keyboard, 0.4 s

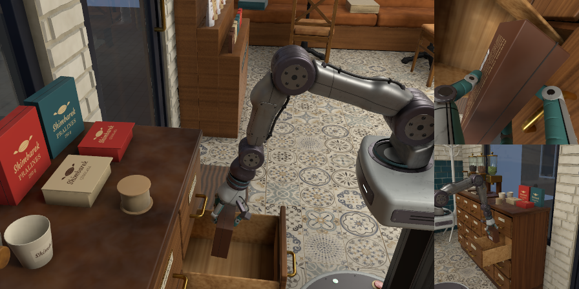R 8 730 793, -33 94 2, -94 -33 13, 43, tips 0 -44 123, 17 10 120, -18 10 120. Camera 1447, 0 53 85, 100 0 0

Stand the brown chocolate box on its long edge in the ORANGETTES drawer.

> a21 f81 w3 l4 x15
